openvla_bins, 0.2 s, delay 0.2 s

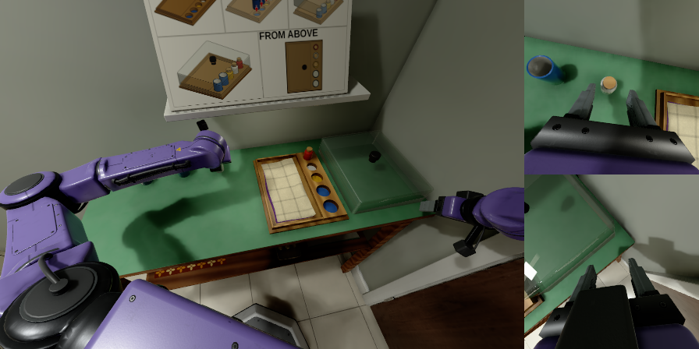R 494 100 558, 18 14 97, 95 25 -21, 60. L -154 -50 689, -11 4 99, 98 -15 12, 57. Base. Head 19 50. Camera 582, 0 -64 -77

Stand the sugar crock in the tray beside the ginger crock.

128 128 128 128 128 128 163 125 129 142 128 128 128 153 128 128 128 128 128
